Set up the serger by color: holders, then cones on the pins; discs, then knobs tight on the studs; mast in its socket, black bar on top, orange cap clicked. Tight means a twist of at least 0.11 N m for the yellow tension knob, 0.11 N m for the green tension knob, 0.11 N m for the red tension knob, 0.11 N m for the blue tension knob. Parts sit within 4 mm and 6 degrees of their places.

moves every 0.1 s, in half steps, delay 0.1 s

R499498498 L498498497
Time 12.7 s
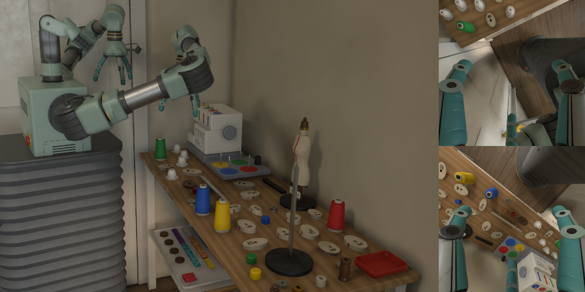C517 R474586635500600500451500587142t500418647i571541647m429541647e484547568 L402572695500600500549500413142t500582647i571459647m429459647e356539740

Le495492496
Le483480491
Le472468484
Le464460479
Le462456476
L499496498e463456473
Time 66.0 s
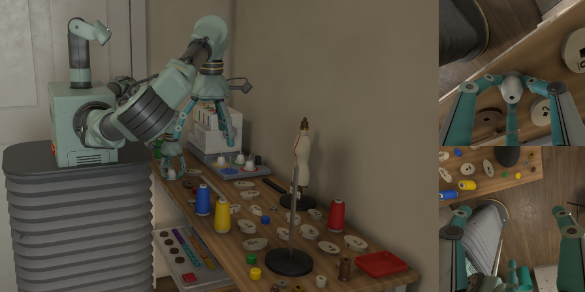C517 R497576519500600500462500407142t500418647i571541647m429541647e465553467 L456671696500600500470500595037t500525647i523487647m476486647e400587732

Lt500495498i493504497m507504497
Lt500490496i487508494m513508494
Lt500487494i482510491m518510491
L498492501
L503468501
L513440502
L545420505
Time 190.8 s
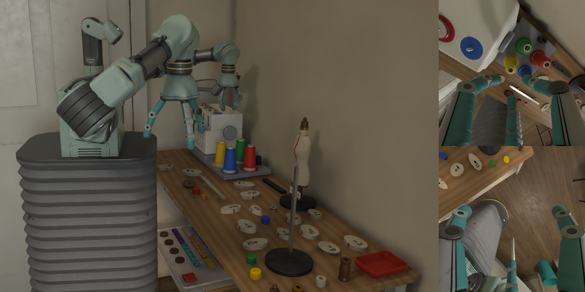C517 R479576514500600500439500421142t500418647i571541647m429541647e434553473 L514604727500600501600500503042t500529647i525485646m475486646e447559740

hold
hold
hold
hold
L498498501
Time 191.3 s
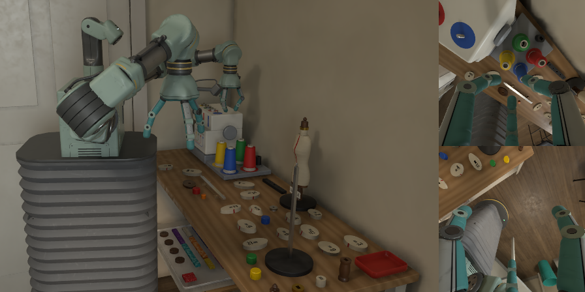C517 R479576514500600500439500421142t500418647i571541647m429541647e434553473 L515604724500600499600500507042t500529647i525485646m475486646e448560739

hold
hold
L498498504
hold
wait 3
B501495500
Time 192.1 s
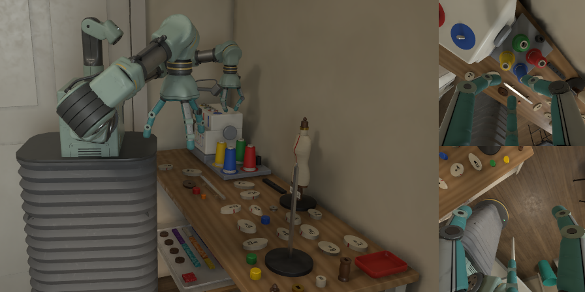C517 R479576514500600500439500421142t500418647i571541647m429541647e434553473 L515604725500600499600500507042t500529647i525485646m475486646e448560740

B504482500
B509466500
L502494487503500501500 B512454500
B513450500
B511454500
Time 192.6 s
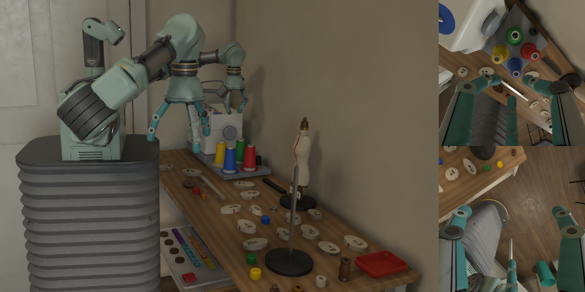C517 R485577499500600500439500421142t500418647i571541647m429541647e439553458 L522604709500600500600500507042t500529647i525485646m475486646e454559724

B508467500
hold
hold
hold
hold
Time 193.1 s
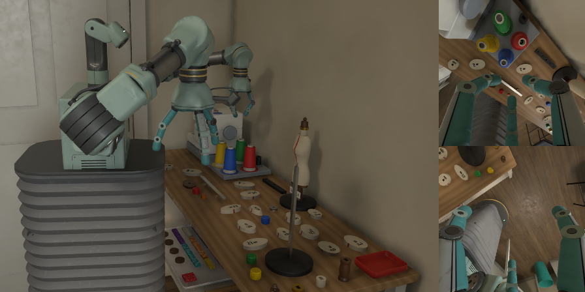C517 R487576492500600500439500421142t500418647i571541647m429541647e443552450 L523604703500600500600500507042t500529647i525485646m475486646e456560717

hold
hold
hold
hold
hold
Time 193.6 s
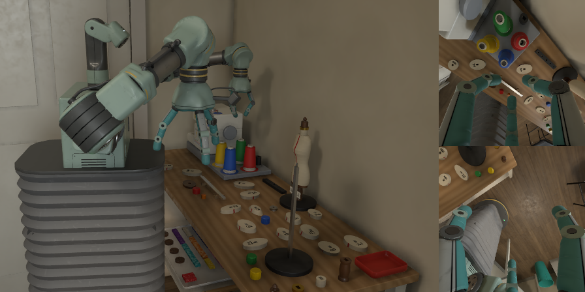C517 R488577490500600500439500421142t500418647i571541647m429541647e442553450 L524604701500600500600500507042t500529647i525485646m475486646e457560716

hold
hold
hold
hold
L500500496500498500500
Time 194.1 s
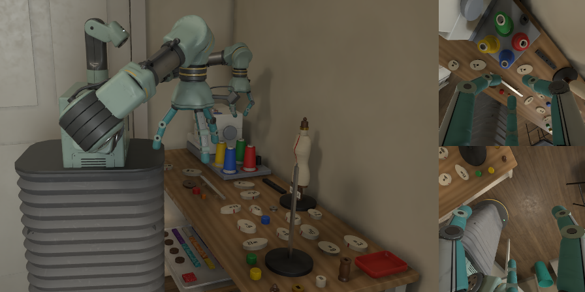C517 R488576491500600500439500421142t500418647i571541647m429541647e443553450 L524604702500600500600500507042t500529647i525485646m475486646e457560716

L505514478500486500500
L515532456500472500500
L527552428500456500500
L535566407500444500500
L539576395500436500500
